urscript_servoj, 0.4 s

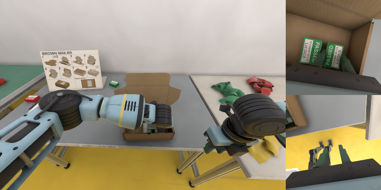R joints 108 66 -80 141 90 -94 75, 333 -254 131, 0 0 -100, 0 -100 0, 35. L joints 109 2 -101 92 61 -76 98, 483 -86 29, 34 -9 -94, 1 -100 10, 48. Torso joints 406. Base. Head 0 42. Camera 197 0 518, 74 0 -67, 0 -100 0
servoj([1.8897, 1.1471, -1.4016, 2.4666, 1.5623, -1.6384, 1.3114]) # right
rq_move(175) # right
servoj([1.8941, 0.0350, -1.7560, 1.6111, 1.0608, -1.3224, 1.7094]) # left
rq_move(145) # left
set_torso([0.406])
set_base([0.000, 0.000, 0.0000])
set_head([-0.0016, 0.7310])

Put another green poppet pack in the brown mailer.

servoj([1.8901, 1.1462, -1.4013, 2.4663, 1.5629, -1.6390, 1.3122]) # right
servoj([1.9540, 0.0740, -1.6880, 1.6724, 1.1225, -1.3855, 1.6861]) # left
rq_move(110) # left
set_base([0.000, 0.000, 0.0001])
